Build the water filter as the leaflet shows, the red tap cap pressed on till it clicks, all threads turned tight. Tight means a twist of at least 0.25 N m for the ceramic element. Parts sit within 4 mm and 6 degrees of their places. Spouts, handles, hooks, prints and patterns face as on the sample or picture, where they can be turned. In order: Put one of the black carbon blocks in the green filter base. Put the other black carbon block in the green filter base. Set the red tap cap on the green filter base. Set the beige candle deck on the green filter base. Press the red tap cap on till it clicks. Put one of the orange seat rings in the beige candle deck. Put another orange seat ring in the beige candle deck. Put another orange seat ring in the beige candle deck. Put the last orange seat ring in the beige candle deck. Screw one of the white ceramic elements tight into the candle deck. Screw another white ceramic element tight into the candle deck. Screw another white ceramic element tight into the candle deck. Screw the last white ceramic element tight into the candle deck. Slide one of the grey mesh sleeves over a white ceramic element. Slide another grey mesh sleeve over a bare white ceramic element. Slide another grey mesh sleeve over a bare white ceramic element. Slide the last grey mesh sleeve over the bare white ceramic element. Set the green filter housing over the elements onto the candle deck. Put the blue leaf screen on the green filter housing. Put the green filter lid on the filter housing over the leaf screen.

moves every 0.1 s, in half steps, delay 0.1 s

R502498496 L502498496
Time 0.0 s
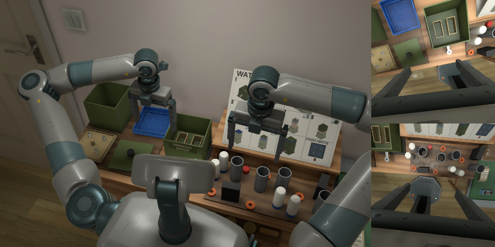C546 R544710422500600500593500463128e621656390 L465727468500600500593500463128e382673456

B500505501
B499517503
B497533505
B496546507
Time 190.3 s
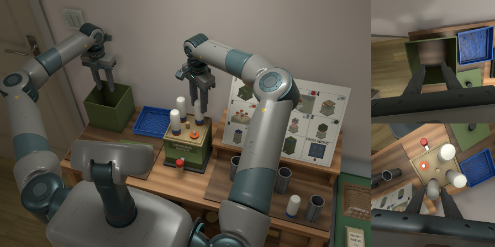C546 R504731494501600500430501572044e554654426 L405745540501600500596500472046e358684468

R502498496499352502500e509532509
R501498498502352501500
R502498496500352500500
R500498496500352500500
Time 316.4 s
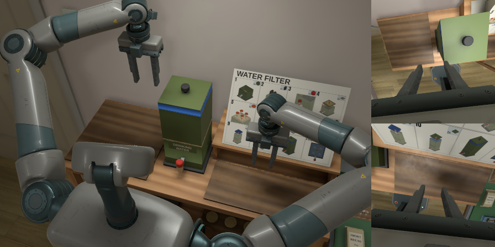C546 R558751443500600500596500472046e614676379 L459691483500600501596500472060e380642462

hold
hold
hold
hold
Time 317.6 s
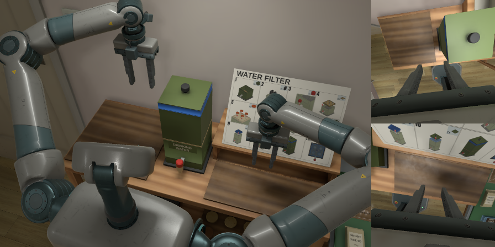C546 R558751443500600500596500472046e614676379 L457692483500600501596500472060e376643461

done
